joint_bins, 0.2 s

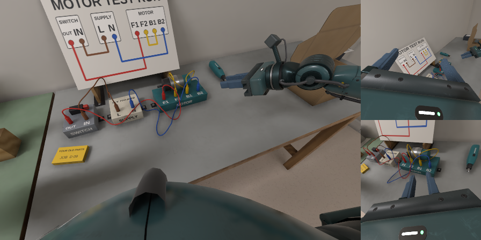R joints 83 79 -89 122 -94 25 -1, 493 -220 158, 64 59 -49, 68 -73 1, 27. L joints 53 53 21 139 -97 88 2, 354 256 460, 87 -49 -7, -47 -77 -43, 110. Torso joints 370. Base. Head -9 49. Camera 107 -12 445, 65 -10 -75, -15 -99 0

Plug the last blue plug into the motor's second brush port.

128 129 128 129 128 128 128 64 128 128 128 128 128 128 128 255 128 128 128 128 128 128
